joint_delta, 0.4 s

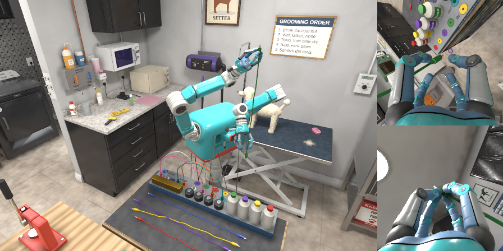R joints 153 65 -89 103 17 -64 -40, 370 -138 1735, 67 8 74, 44 75 -49, 7, tips 0 -6 122, 16 0 123, 0 15 122, -6 0 123. L joints 133 25 -80 101 -87 69 -54, 361 -122 1214, 53 -28 -80, -83 -35 -43, 44, tips 0 28 123, 29 0 123, 0 -29 123, -28 0 124. Torso joints 469. Base. Camera 1021 -964 1923, -72 50 -48, 58 82 -1

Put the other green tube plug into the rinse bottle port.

R500500500500500500500493t500508496i487500494m500488494r514500491 L476477477481468479500501t500500500i500500500m500500500r500500500 B500500500
